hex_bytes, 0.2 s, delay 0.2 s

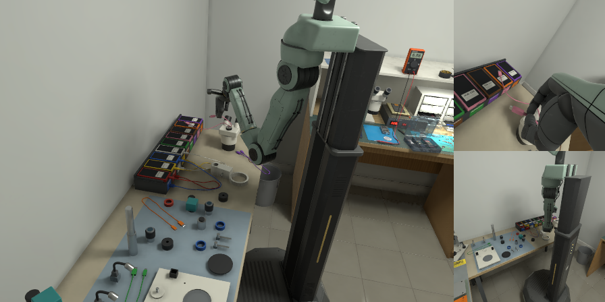R 3 760 1599, -11 99 -1, -9 0 100, 0, tips 22 47 129, 25 65 131, 8 53 80, -13 51 71. Base. Camera 1745, 3 52 86, 100 -6 0

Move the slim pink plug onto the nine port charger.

90F7069AF8137277E9FF2800800800800800800800800800800800800800800800
